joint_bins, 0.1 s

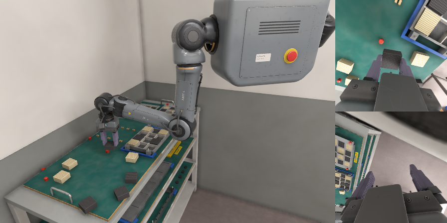R joints 121 22 -123 84 -73 30 149, 560 -173 399, 0 0 -100, 0 -100 0, 94. L joints -5 0 57 108 14 -105 -90, 209 578 94, 0 1 -100, -34 -94 -1, 46. Torso joints 536. Base. Camera -725 455 656, 90 -15 -41, -18 -98 -3

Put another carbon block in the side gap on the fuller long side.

128 128 128 128 128 128 128 255 127 126 116 131 127 128 136 110 128 128 128 128
